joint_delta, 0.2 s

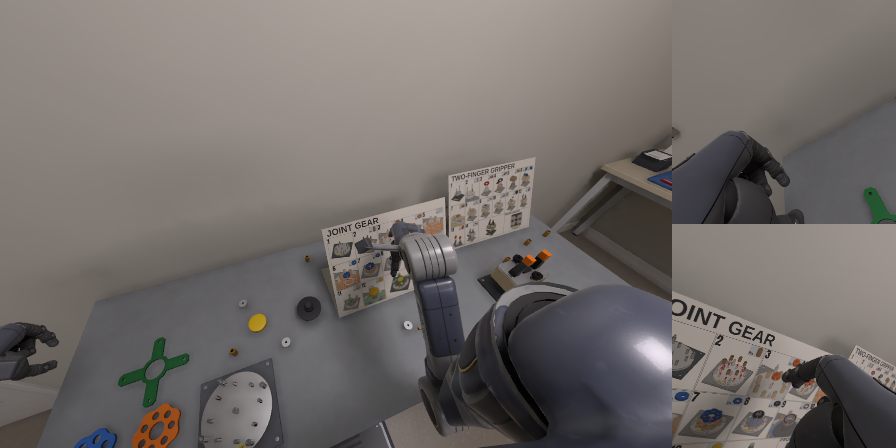R joints 59 10 -53 137 -11 -100 20, 391 -293 253, 16 -9 -98, 86 -48 18, 96, tips 15 -11 123, 24 103 125, 7 105 125, -10 41 66, -21 39 59. L joints 82 27 -37 116 38 -91 -15, 405 440 252, 17 3 -99, -97 -17 -17, 14, tips 15 -26 124, 15 -68 125, 7 -43 74, -10 -40 66, -22 -39 59. Torso joints 663. Base. Head -20 46. Camera 108 -26 726, 65 -24 -72, -34 -94 0

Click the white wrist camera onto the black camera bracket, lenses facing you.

R484500490500476491521500t500500500i500502499m500500500r500500500l500500499 L500500500500500500500501t500500500i500500500m500500500r500500500l500500500 B500500500
